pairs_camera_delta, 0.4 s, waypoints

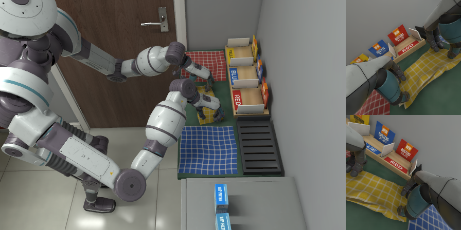R 173 7 1392, 8 62 78, 100 -3 -8, 34, tips 22 32 153, 30 86 155, 6 86 154. L 146 -138 1509, 9 62 78, -100 3 9, 36, tips 21 -30 153, 30 -86 154, 6 -86 154. Base. Camera 1125, -8 -62 -78

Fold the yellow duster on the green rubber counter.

R: position x=+0 y=+0 z=+0 rotation rx=+0.0 ry=-0.1 rz=+0.1 grip=-4 thumb thumb_x=+0 thumb_y=+1 thumb_z=+0 index index_x=+0 index_y=-1 index_z=+0 middle middle_x=+0 middle_y=-1 middle_z=+0 | L: position x=-1 y=+0 z=+0 rotation rx=+0.0 ry=+0.1 rz=+0.0 grip=+6 thumb thumb_x=+1 thumb_y=+6 thumb_z=+0 index index_x=+0 index_y=-3 index_z=+0 middle middle_x=+0 middle_y=-3 middle_z=+0 | base forward=+0 left=+0 turn_left=+0.0
